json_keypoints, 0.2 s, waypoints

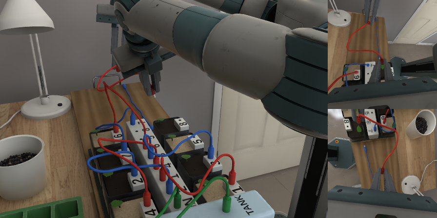R 605 -9 209, 12 13 -98, 99 -1 12, 12. L 507 158 207, -7 -56 -82, -90 -33 30, 11. Base. Camera 499 879 520, -3 -89 -46, -100 3 -1
{"right": {"points": [590.9, -24.9, 327.1, 589.1, -9.2, 207.1, 620.4, -9.5, 210.8]}, "left": {"points": [514.9, 226.1, 305.4, 493.1, 153.3, 211.2, 520.9, 163.5, 202.0]}, "base": [0.0, 0.0, 0.000]}

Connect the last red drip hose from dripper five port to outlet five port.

{"right": {"points": [567.7, 22.3, 328.7, 572.8, 64.1, 215.9, 592.7, 63.0, 218.2]}, "left": {"points": [471.3, 270.0, 302.9, 461.0, 189.5, 214.0, 479.6, 195.0, 209.1]}, "base": [0.0, -0.3, 0.000]}
